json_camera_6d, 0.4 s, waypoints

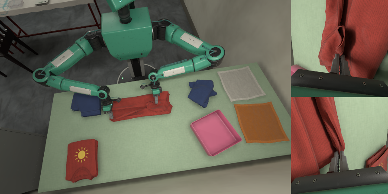R -249 147 959, 13 85 50, 7 50 -86, 3. L 82 34 971, 12 86 50, -7 -49 87, 3. Base. Camera 947, -6 -40 -91
{"right": {"position": [-0.249, 0.147, 0.959], "rotation": [0.989, -0.147, -0.004, 0.070, 0.497, -0.865], "gripper": 0.003}, "left": {"position": [0.082, 0.034, 0.971], "rotation": [-0.990, 0.141, 0.002, -0.068, -0.494, 0.867], "gripper": 0.003}, "base": [0.000, 0.000, 0.000]}

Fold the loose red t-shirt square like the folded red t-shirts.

{"right": {"position": [-0.249, 0.146, 0.959], "rotation": [0.989, -0.147, -0.004, 0.070, 0.496, -0.866], "gripper": 0.015}, "left": {"position": [0.082, 0.033, 0.971], "rotation": [-0.990, 0.141, 0.003, -0.068, -0.493, 0.867], "gripper": 0.015}, "base": [0.000, 0.000, 0.000]}
